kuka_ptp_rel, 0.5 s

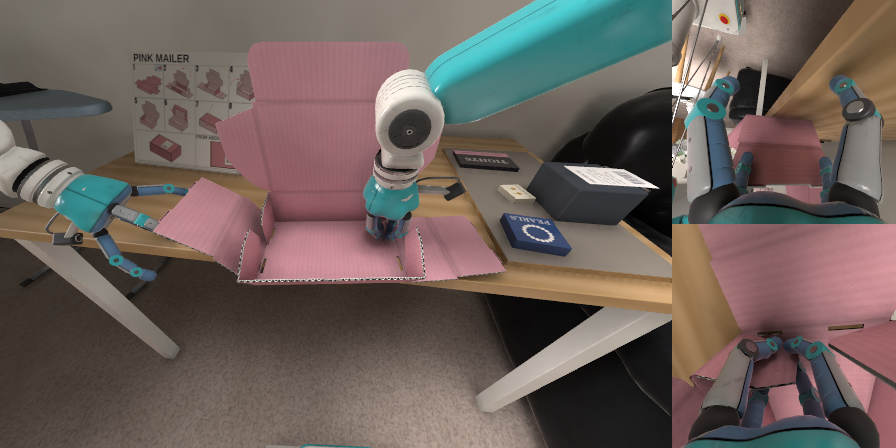R joints 82 25 -101 85 71 -61 -42, 474 -74 762, 20 -5 -98, -60 79 -16, 6, tips 0 -12 124, 9 0 123, 0 7 123, -6 0 123. L joints 31 69 -53 99 111 -44 -109, 418 274 789, 13 -68 -73, 54 66 -52, 120, tips 0 67 123, 66 0 123, 0 -66 123, -75 0 121. Torso joints 433. Base. Head 2 40. Camera 162 3 1035, 77 3 -64, 4 -100 0

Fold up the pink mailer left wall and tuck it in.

R: GRIP(0.0)
R: SET_index({index_x 0.9, index_y 2.0, index_z 0.0})
R: SET_middle({middle_x 1.0, middle_y -0.2, middle_z -0.1})
L: PTP_REL {A1 -5.59, A2 -3.68, A3 8.32, A4 -17.76, A5 22.32, A6 -18.23, A7 -11.33}
L: GRIP(120.4)
L: SET_ring({ring_x 1.4, ring_y 0.0, ring_z 0.7})
